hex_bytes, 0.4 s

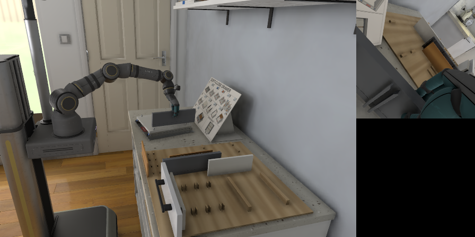R -11 503 1313, -4 100 0, 42 2 -91, 11, tips 13 27 104, 17 51 106, 4 51 105. Base. Camera 627, 1 37 93, 100 -2 0

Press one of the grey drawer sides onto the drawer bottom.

7C079A83F7F07E27EDFFF800800800800800800800800800800800800
